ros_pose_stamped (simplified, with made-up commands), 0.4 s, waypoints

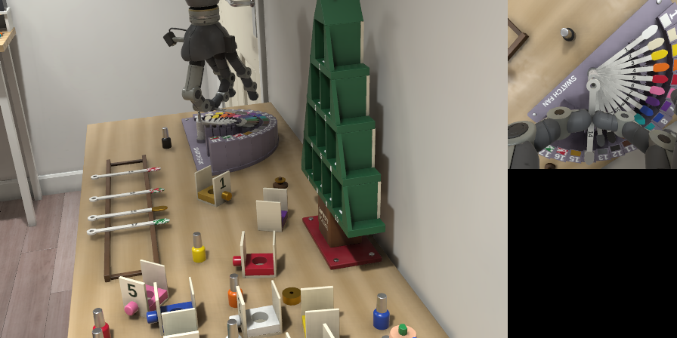R 778 43 91, 0 -1 -100, 97 23 0, 1, tips 0 -14 158, 30 106 170, 0 10 160, -30 106 170. Camera -6 -944 513, 61 68 -41, 72 -69 -6
pose: {position: {x: 0.7783, y: 0.0434, z: 0.0905}, orientation: {x: 0.621, y: 0.784, z: -0.003, w: 0.001}}
gripper: {position: 0.0008}
thumb: {thumb_x: 0.0000, thumb_y: -0.0136, thumb_z: 0.1579}
index: {index_x: 0.0303, index_y: 0.1064, index_z: 0.1703}
middle: {middle_x: 0.0000, middle_y: 0.0105, middle_z: 0.1602}
ring: {ring_x: -0.0303, ring_y: 0.1061, ring_z: 0.1702}

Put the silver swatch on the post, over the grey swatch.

pose: {position: {x: 0.7792, y: 0.0426, z: 0.0791}, orientation: {x: 0.620, y: 0.785, z: 0.000, w: 0.003}}
gripper: {position: 0.0000}
thumb: {thumb_x: 0.0000, thumb_y: -0.0113, thumb_z: 0.1562}
index: {index_x: 0.0303, index_y: 0.1066, index_z: 0.1702}
middle: {middle_x: 0.0000, middle_y: 0.0064, middle_z: 0.1582}
ring: {ring_x: -0.0303, ring_y: 0.1057, ring_z: 0.1704}
